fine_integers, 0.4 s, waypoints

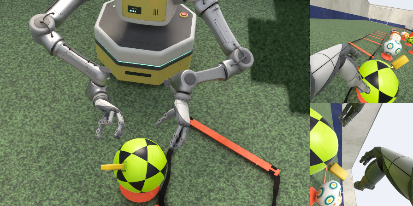R 837 -17 337, 96 0 -26, 15 81 56, 69, tips 12 8 134, 25 94 135, 7 94 135, -11 44 71. L 766 188 292, 47 -53 -70, -79 -61 -6, 104, tips 9 11 132, 25 -113 135, 7 -115 135, -11 -108 131. Camera 1552 205 1405, -64 -5 -76, -14 99 5
83732,-1736,33693,5661,17709,4373,6916,1169,829,13355,2512,9363,13547,684,9367,13519,-1072,4357,7083,76553,18780,29159,23735,-11997,10334,10370,873,1075,13202,2493,-11260,13480,655,-11478,13528,-1132,-10828,13130

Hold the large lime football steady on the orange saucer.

83712,-1787,33794,5747,17755,4467,6959,1135,833,13352,2515,9357,13550,687,9428,13471,-1070,4357,7093,74673,20984,33538,23727,-12010,10313,10370,860,1057,13204,2488,-11245,13485,650,-11459,13531,-1132,-10815,13132
